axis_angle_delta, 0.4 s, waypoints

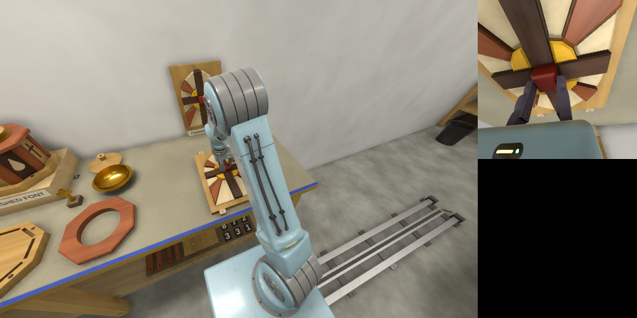R 519 30 902, 0 0 -100, 1 100 0, 34. Base. Head -22 45. Camera 16 154 1457, 66 -27 -71, -38 -92 0

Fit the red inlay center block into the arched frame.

position: 0.0 0.0 -1.2; rotation: -0.91 0.39 -0.14 0.3; gripper: 0.0
base: 0.0 0.0 0.0
